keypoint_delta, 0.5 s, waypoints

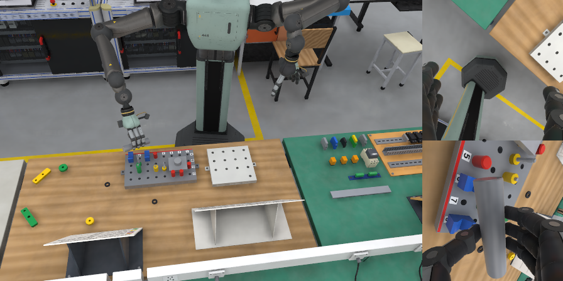R -305 1245 1003, 22 81 -54, 52 -56 -64, 23, tips 0 -20 144, 23 20 146, 0 20 146, -23 20 146. L 381 1025 1199, 0 100 0, -72 0 -69, 126, tips 0 76 145, 23 -74 147, 0 -74 147, -23 -74 147. Base. Camera 1379, 3 77 64, 100 -4 0

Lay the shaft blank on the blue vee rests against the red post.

R516519516491478463453488476t500523490i500489496m500489496r500488496 L501500501498498500500500499 B500500500
